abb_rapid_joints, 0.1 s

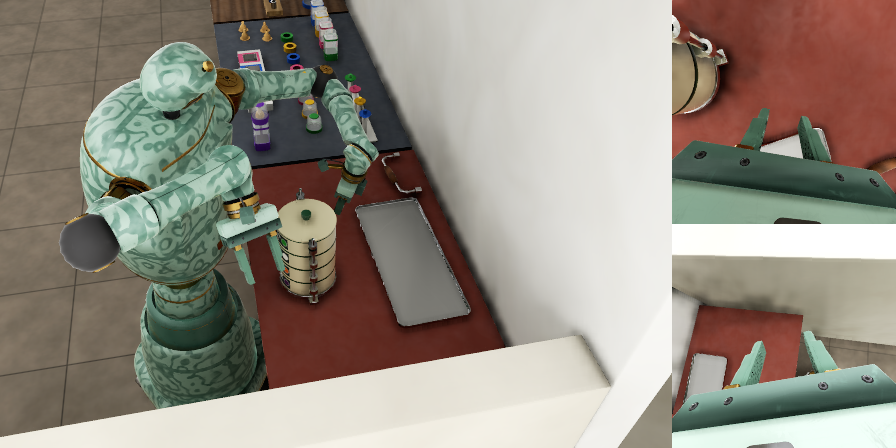R joints 158 49 -120 132 -121 115 -106, 405 -273 1185, 43 -37 -82, -65 -76 0, 54. L joints 77 55 -85 110 -130 111 19, 392 264 879, -25 0 -97, -1 100 1, 42. Torso joints 316. Base. Camera 777 -999 2134, -21 67 -71, 95 32 2
T_ROB_R: MoveAbsJ [157.5,48.6,-119.6,132.1,-120.8,115.3,-106.3], vmax, fine, tool0;
T_ROB_R: g_MoveTo 54.3;
T_ROB_L: MoveAbsJ [76.8,55.2,-84.9,110.2,-129.9,111.1,19.3], vmax, fine, tool0;
T_ROB_L: g_MoveTo 41.5;
Set_torso [315.7];
Set_base [0.0,0.0,0.0];

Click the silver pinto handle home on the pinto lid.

T_ROB_R: MoveAbsJ [157.5,48.6,-119.6,132.2,-120.8,115.3,-106.2], vmax, fine, tool0;
T_ROB_L: MoveAbsJ [76.9,55.8,-85.1,110.0,-130.0,110.6,18.0], vmax, fine, tool0;
